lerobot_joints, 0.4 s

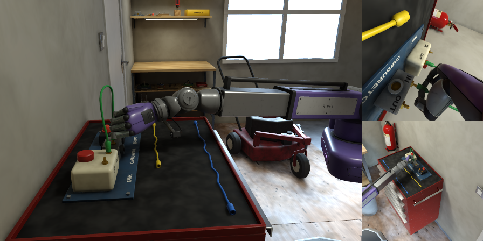R joints -39 96 215 24 -20 -100, 758 574 83, 94 15 -31, -13 99 7, 0, tips 20 37 104, 19 57 103, 7 32 70, -8 28 64, -17 31 57. Torso joints 536. Camera 334 1229 363, 30 -90 -31, -95 -32 -1
{"j1.pos": -38.8, "j2.pos": 96.4, "j3.pos": 214.7, "j4.pos": 23.9, "j5.pos": -19.7, "j6.pos": -99.7, "grip.pos": 0, "thumb_x.pos": 19.6, "thumb_y.pos": 36.8, "thumb_z.pos": 103.8, "index_x.pos": 19.1, "index_y.pos": 57.2, "index_z.pos": 103.2, "middle_x.pos": 7.3, "middle_y.pos": 32.2, "middle_z.pos": 69.9, "ring_x.pos": -7.8, "ring_y.pos": 28.5, "ring_z.pos": 64.3, "little_x.pos": -17.1, "little_y.pos": 31.1, "little_z.pos": 56.5, "t1.pos": 536.1}

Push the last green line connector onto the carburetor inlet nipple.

{"j1.pos": -38.8, "j2.pos": 96.1, "j3.pos": 214.6, "j4.pos": 24.1, "j5.pos": -19.6, "j6.pos": -100.0, "grip.pos": 0, "thumb_x.pos": 21.2, "thumb_y.pos": 55.2, "thumb_z.pos": 91.4, "index_x.pos": 23.0, "index_y.pos": 41.0, "index_z.pos": 91.9, "middle_x.pos": 7.2, "middle_y.pos": 31.9, "middle_z.pos": 70.6, "ring_x.pos": -7.9, "ring_y.pos": 28.5, "ring_z.pos": 63.1, "little_x.pos": -16.7, "little_y.pos": 31.2, "little_z.pos": 57.2, "t1.pos": 536.1}
